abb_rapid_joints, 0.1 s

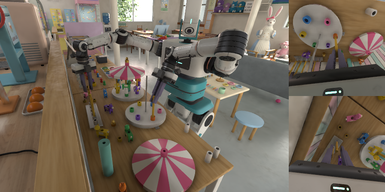R joints 111 25 -124 52 -60 84 -84, 610 -275 135, 0 0 -100, -97 -23 0, 30. L joints 121 26 -104 135 -98 83 -65, 381 87 152, 49 5 -87, -10 99 0, 11. Torso joints 298. Base. Camera 826 596 549, -53 -70 -48, -81 59 2
T_ROB_R: MoveAbsJ [111.3,25.0,-124.3,52.0,-59.7,83.8,-84.2], vmax, fine, tool0;
T_ROB_R: g_MoveTo 30.4;
T_ROB_L: MoveAbsJ [120.8,25.6,-103.6,135.3,-97.6,82.7,-64.8], vmax, fine, tool0;
T_ROB_L: g_MoveTo 10.7;
Set_torso [298.3];
Set_base [0.0,0.0,0.0];

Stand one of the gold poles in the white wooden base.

T_ROB_R: MoveAbsJ [111.0,25.1,-124.4,52.2,-59.7,83.3,-84.1], vmax, fine, tool0;
T_ROB_L: MoveAbsJ [120.3,25.4,-104.2,135.4,-98.5,82.5,-64.3], vmax, fine, tool0;
T_ROB_L: g_MoveTo 0.0;
